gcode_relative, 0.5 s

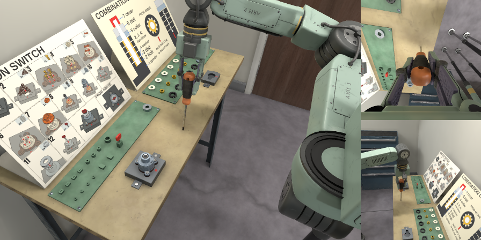R 592 -248 981, -3 20 -98, -99 -15 0, 31. Base. Camera 359 332 1457, 28 -65 -71, -90 -43 4

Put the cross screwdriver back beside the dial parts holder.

G91 G1 X7.4 Y-52.3 Z-24.0 A-3.5 B-0.8 C-0.1 S27.6
